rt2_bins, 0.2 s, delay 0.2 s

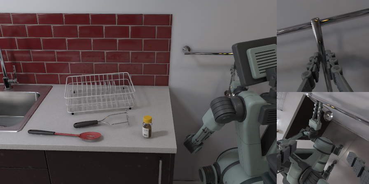R 346 -270 358, 14 52 -84, 17 -85 -50, 116. L 515 -53 156, 87 -16 47, -18 -98 0, 15. Camera -880 730 765, 88 -13 -45, -15 -99 0

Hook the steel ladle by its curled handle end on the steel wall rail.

0 128 128 128 128 128 128 0 128 128 128 128 128 128 163
